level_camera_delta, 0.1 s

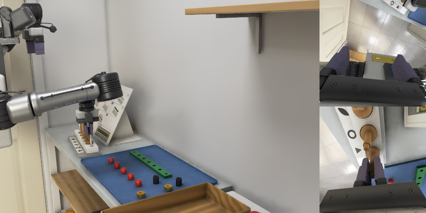R -342 497 1697, 0 100 0, 93 0 36, 11. L -562 128 1746, 0 100 0, 60 0 -80, 94. Base. Camera 596, -1 22 97, 100 3 0

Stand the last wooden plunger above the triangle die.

R500507500500500500489
